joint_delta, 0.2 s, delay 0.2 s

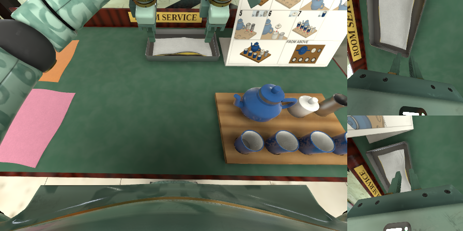R joints 123 22 -109 79 -109 87 -58, 647 -121 940, 27 0 -96, -96 2 -27, 22. L joints 97 13 -66 74 105 -124 6, 651 74 939, 28 1 -96, -96 2 -28, 22. Torso joints 207. Base. Head 0 63. Camera 189 -1 1219, 45 0 -89, 0 -100 0

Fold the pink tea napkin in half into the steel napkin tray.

R525482516575516545573500 L519600475640636447590500 B500500500
